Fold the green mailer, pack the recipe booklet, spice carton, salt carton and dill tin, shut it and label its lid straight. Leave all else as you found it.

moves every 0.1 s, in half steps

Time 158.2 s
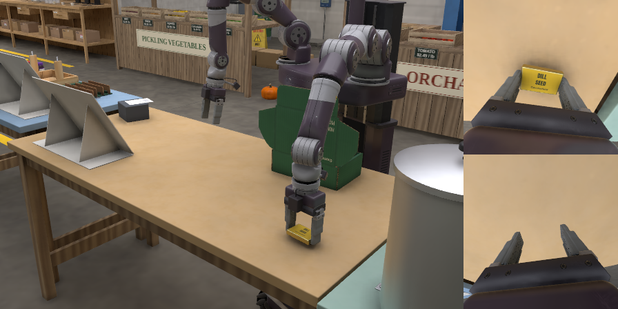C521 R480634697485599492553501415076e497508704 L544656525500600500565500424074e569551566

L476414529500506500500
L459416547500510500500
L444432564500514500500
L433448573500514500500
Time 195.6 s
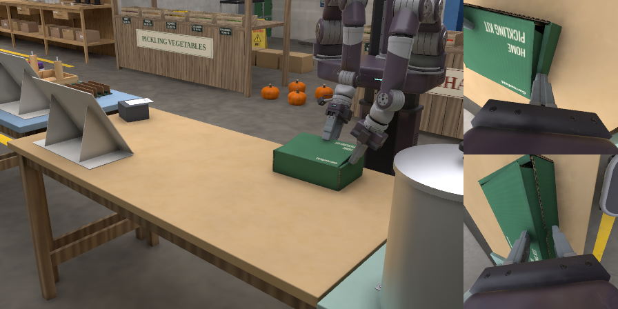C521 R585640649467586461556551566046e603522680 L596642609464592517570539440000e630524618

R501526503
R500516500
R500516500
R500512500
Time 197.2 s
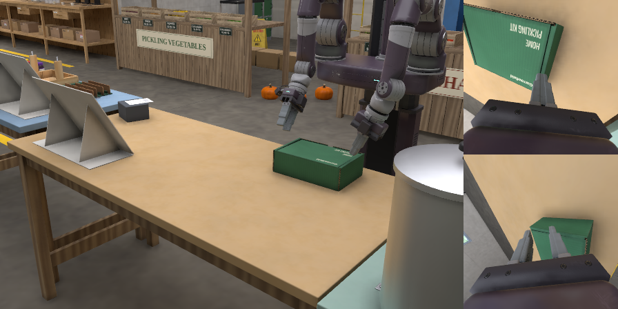C521 R543629662462578451554562557034e571515698 L596634609465592516571538440000e632517621

R389498574498518523500
R392500580500522524500
R398502587502524525500e457530546 Le496502498
R402502593502526525500
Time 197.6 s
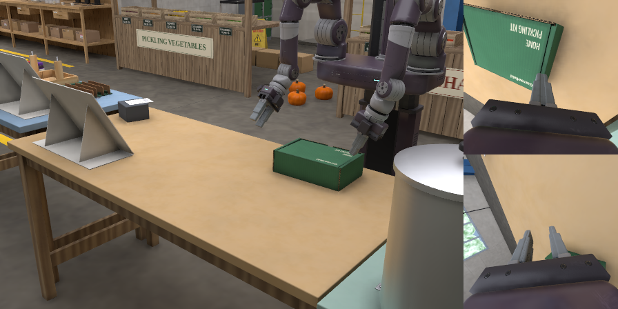C521 R520629678443570456551571549034e559520708 L595634609465592516571538440000e631517621

R408504599505528522500 L502498501
R412506600506528520500
R413508603505528518500
R418508606505528518500
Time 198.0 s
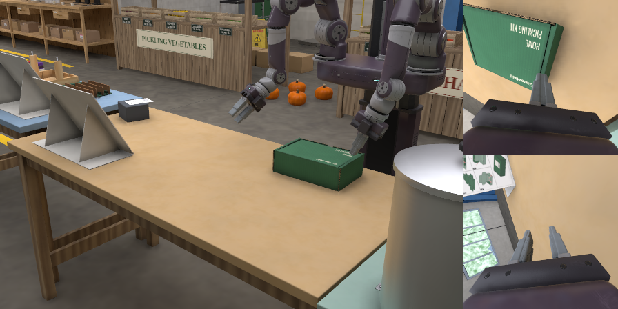C521 R500631699427562470549577541034e550527719 L595634609465592516571538440000e631517621

R422508607505528518500
R424506608502526514500
R423506605494514513500
R423506601487502514500
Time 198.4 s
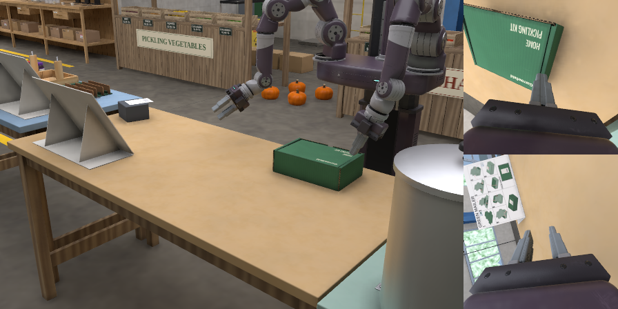C521 R485633718419555482548581535034e543534732 L595634609465592516571538440000e631517621

R424504597478490514500
R424500593472478513500
R423496590469470514500
R431496583472468513500
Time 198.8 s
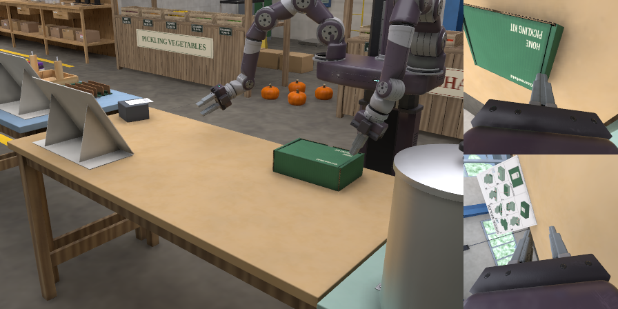C521 R466634740417540461534591522034e537546756 L595634609465592516571537440000e631517621

R460496552483480508500
R490496522
R501494503499500502500
hold
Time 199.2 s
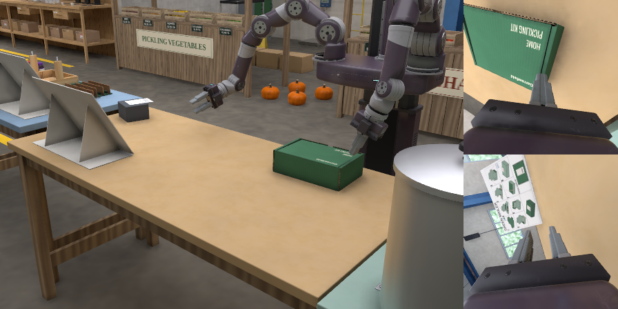C521 R461634746420534450529594518034e536553763 L595634609465592516571537440000e631517620

hold
hold
B499494500
B497485499
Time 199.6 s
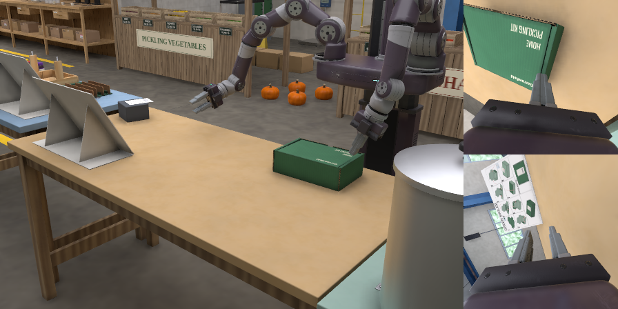C521 R460634747420534451529594518034e535553764 L595634610465592517571538440000e631517621

B495474499
B492463498
B490454498
B489447497
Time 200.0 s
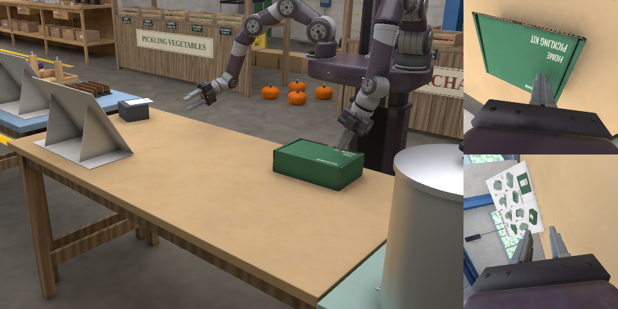C521 R451634760420534451529594518034e527553777 L586634622465592517570538440000e621517634

B488441497
B487437497
B487435497
B487435496
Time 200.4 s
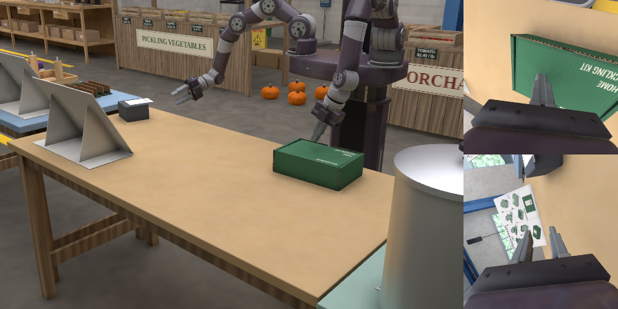C521 R437634781419534452529594518034e511553800 L570634642465592517570538439000e604517655

B487437497
B488441497
B489447497
B491454497
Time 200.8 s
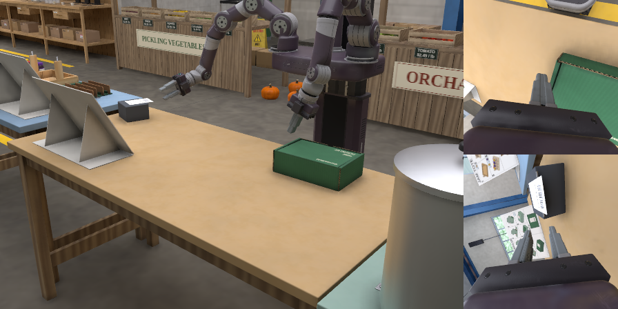C521 R420635807419534453530594517034e496553822 L551634666466592517569537438000e588517676

B493463498
B495473499
B496484499
hold
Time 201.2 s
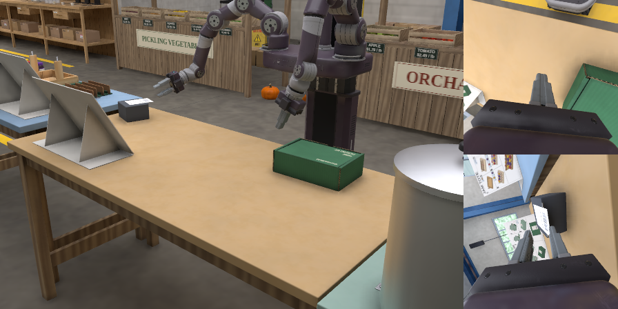C521 R412635818419534453530594517034e489553832 L543634677466592517569537438000e580517687

hold
hold
hold
hold
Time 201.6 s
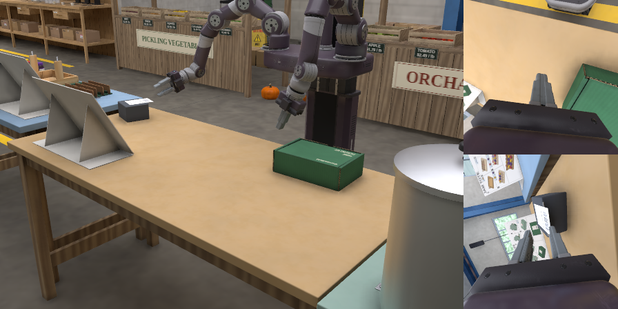C521 R413634817419534453529594517034e489553833 L544634676465592517569538438000e580517687

hold
hold
hold
hold
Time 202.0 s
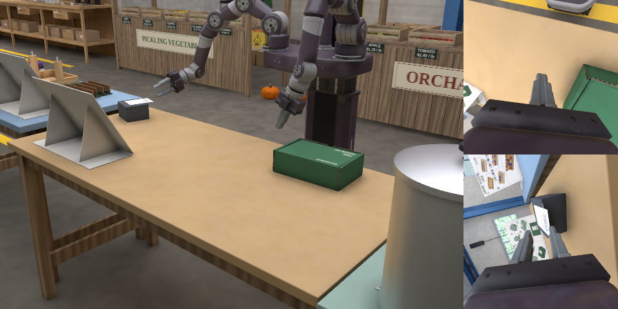C521 R413634818419534453530594517034e489553833 L544634677466592517569537438000e580517687

hold
R494512495492500512500
R487524490487500523500
R486530487485500528500
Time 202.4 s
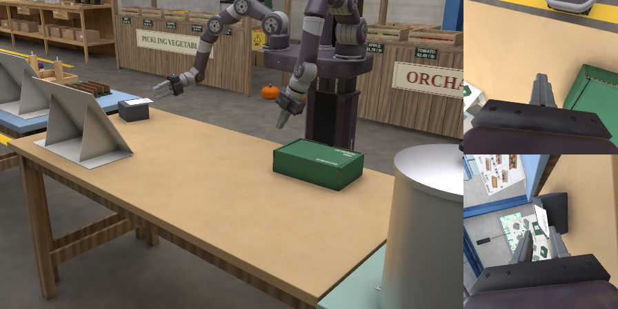C521 R411637817416526451522597513034e488561833 L544634677465592517569537438000e580517687

R487526485485500528500
R485518484487502523500
R483508485491502514500
R481502485493500510500
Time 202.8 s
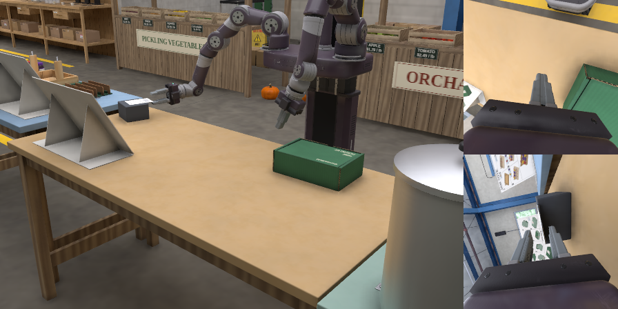C521 R407642814414508450507600504034e488577830 L544634677466592517569537438000e580517687

R480500486496500509500
R488500492497502505500
hold
R503496499
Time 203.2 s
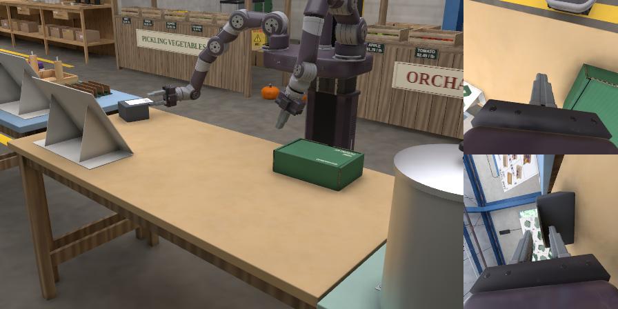C521 R404642812413503450503600502034e488582828 L544634677466592517569537438000e580517687

hold
R502498501500500500465
R502498501
hold
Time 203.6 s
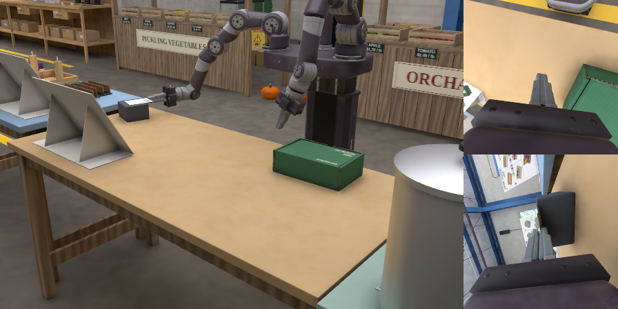C521 R404642812413504450503600502000e488582828 L544634677466592517569537438000e580517687

hold
R504494502 L497496497498500499500
R515478507 L466488482488502497500
R526458514 L433480465478506494500
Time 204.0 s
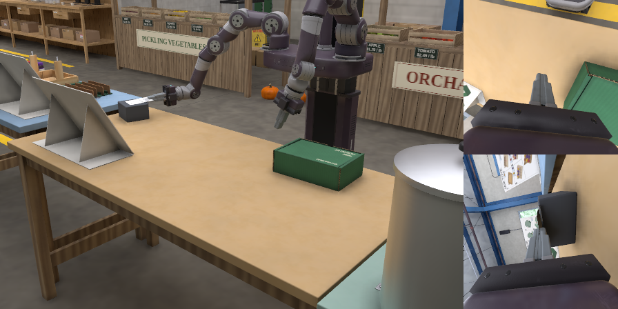C521 R405641812413504450503600502000e488580829 L541633675467593514569534436000e578516688

R538432522502500496500 L416474457475508493500
R547416517504496495500 L413472455474506490500
R558416478503486497500 L414472454474506490500
R567432432501476498500 L412472453474506490500
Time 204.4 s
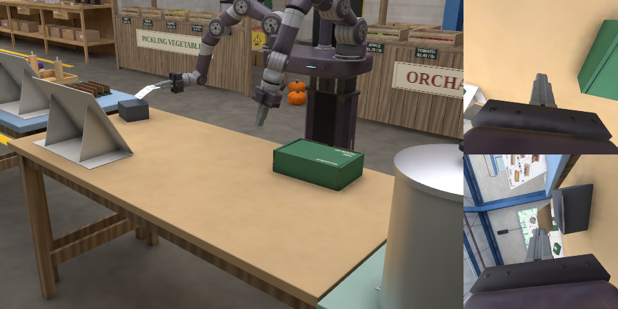C521 R414626814415507448506600504000e490559832 L522628666474597499567517428000e568517694

R574460402500472500500 L412472453474506490500
R578486393500472500500 L419472456474506490500
R581504392500474500500 L451482473483504494500
R583514393499474502500 L484492491
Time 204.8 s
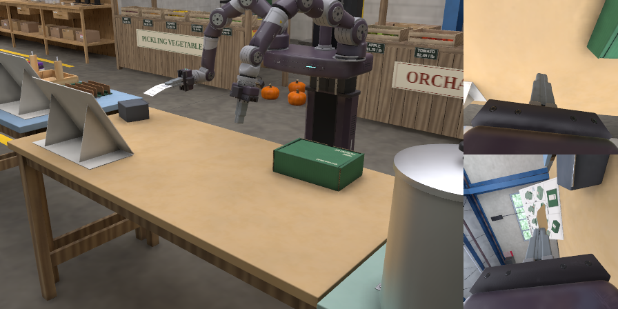C521 R430622792426509434507600506000e491551825 L506623657481597484565500424000e561523697

R585518392499476502500 L503496499497500501500
R585520392500476500500
R585518392500476500500
R579512400500478500500
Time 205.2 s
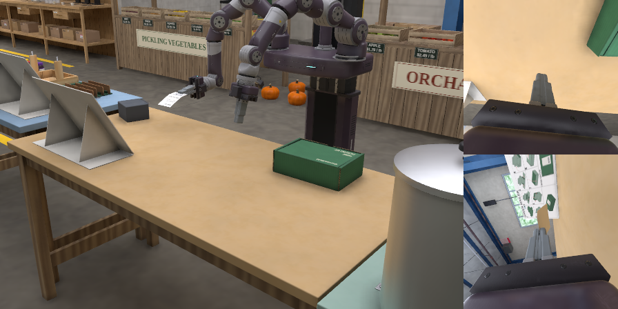C521 R448626769438509422506600507000e492553814 L506623657480597483565500424000e561523698

R552506436500484500500
R522500477
hold
hold
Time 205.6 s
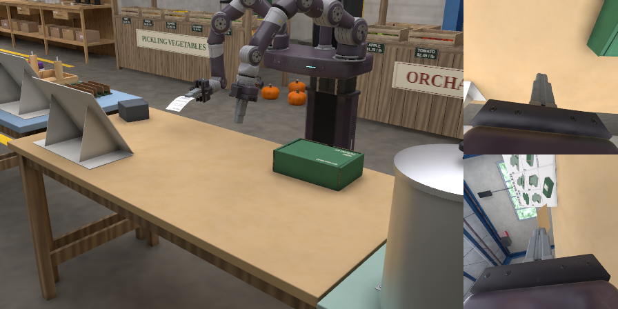C521 R454627761443509418505600507000e492554809 L505623657480597483565500424000e561523698

hold
hold
R503498497 L501500498
R502498496 L501500498
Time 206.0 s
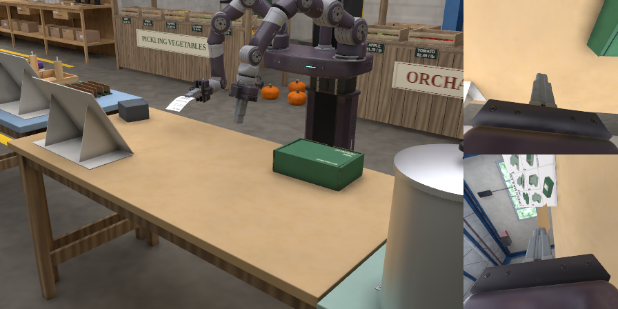C521 R454627761443509418505600507000e492554809 L505623657480597483565500424000e560523697

hold
R503498499 L504498500
hold
hold
B499502499
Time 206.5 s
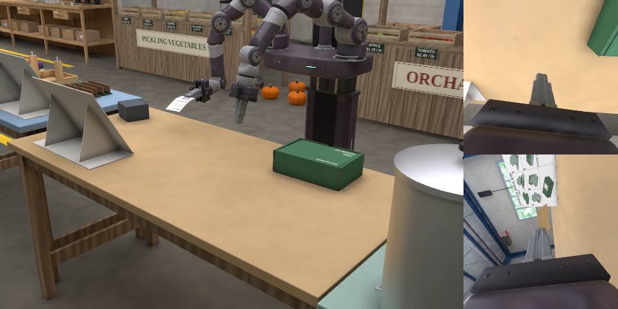C521 R454627761443509418505600507000e492554808 L505623657480597483565500424000e561523697

B498510498
B495521497
B492532495
B490541492
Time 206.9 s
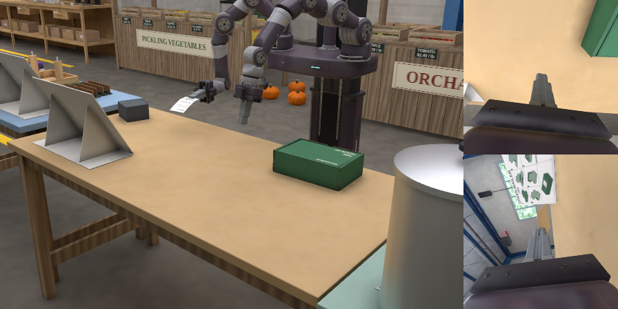C521 R460627758442509419506600507000e500553805 L511623654481597483564499423000e567523693

B488550491
B486556490
B485561489
B485564488
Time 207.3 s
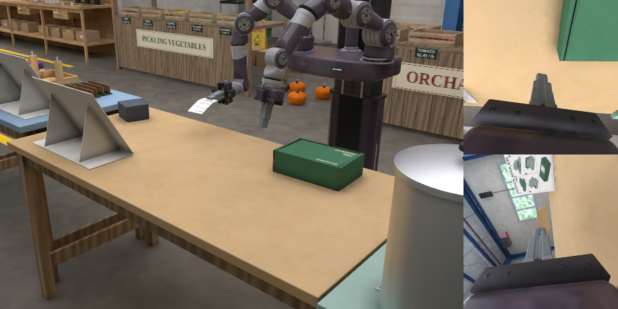C521 R481627750440509420506600507000e521554796 L529623644480597484562500421000e585523682

B485565488
B485563489
B485560489
B487555490
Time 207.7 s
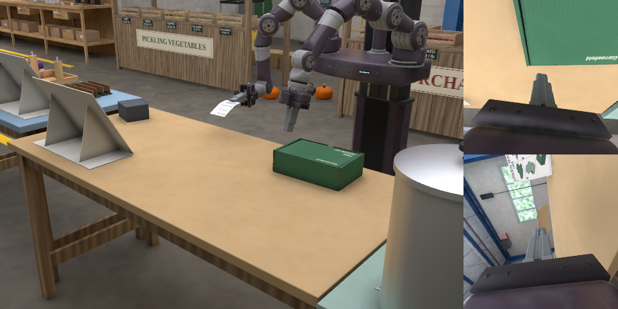C521 R505627740437509423506600507000e546554785 L548623632479597485559500419000e606523669

B488549491
B490541493
B493531495
B496519497
